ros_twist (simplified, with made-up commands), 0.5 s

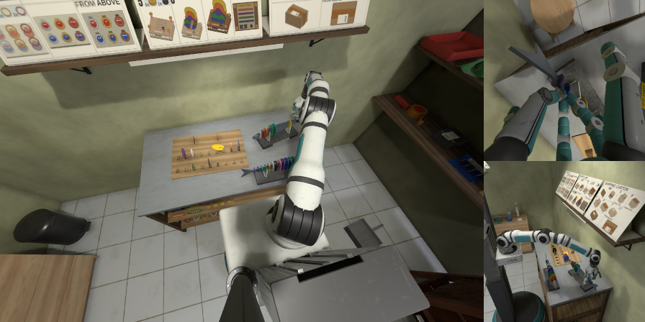R 682 -374 142, -4 4 -100, -22 98 5, 2, tips 0 -9 147, 90 -29 145, 6 7 148, -7 7 148, -90 -29 145. Base. Head -14 59. Camera 9 168 897, 50 -12 -86, -24 -97 0

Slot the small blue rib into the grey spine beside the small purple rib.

twist: {linear: {x: 0.000, y: 0.000, z: 0.000}, angular: {x: 0.00, y: 0.00, z: 0.00}}
gripper: {position: 0.011}
thumb: {thumb_x: 0.000, thumb_y: -0.016, thumb_z: 0.001}
index: {index_x: 0.003, index_y: -0.001, index_z: -0.001}
middle: {middle_x: 0.008, middle_y: 0.013, middle_z: 0.000}
ring: {ring_x: -0.006, ring_y: 0.012, ring_z: 0.001}
little: {little_x: -0.004, little_y: 0.000, little_z: -0.002}
cmd_vel: {linear: {x: 0.000, y: 0.000}, angular: {z: 0.000}}
head: {pan: 0.00, tilt: 0.00}
